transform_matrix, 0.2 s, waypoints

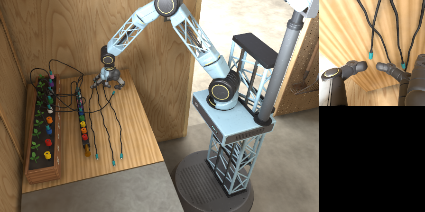R 555 -462 932, -6 -20 -98, 86 -51 5, 21, tips 0 -24 158, 30 123 159, 0 21 160, -30 125 157. Base. Camera 823 1014 2073, -28 -70 -66, -93 36 2
matrix: 0.513 0.856 -0.058 0.555 0.835 -0.514 -0.196 -0.462 -0.198 0.052 -0.979 0.932; gripper: 0.021; thumb: 0.000 -0.024 0.158; index: 0.030 0.123 0.159; middle: 0.000 0.021 0.160; ring: -0.030 0.125 0.157
base: 0.000 0.000 0.000

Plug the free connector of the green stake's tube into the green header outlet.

matrix: 0.527 0.847 -0.065 0.557 0.828 -0.529 -0.188 -0.459 -0.193 0.045 -0.980 0.903; index: 0.030 0.125 0.157; ring: -0.030 0.125 0.156
